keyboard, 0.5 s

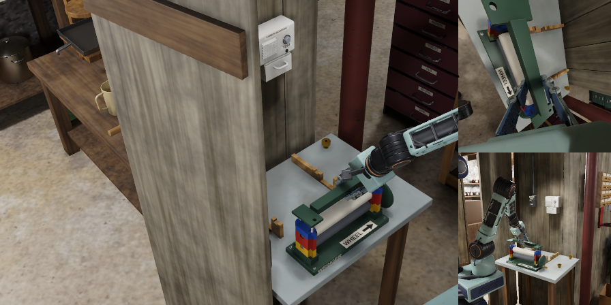R 233 1156 1154, -30 85 44, -52 -53 67, 36. Base. Camera 2114, -5 65 75, 100 8 0

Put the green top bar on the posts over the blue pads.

> a1 f30 i2 e1 l1 x9
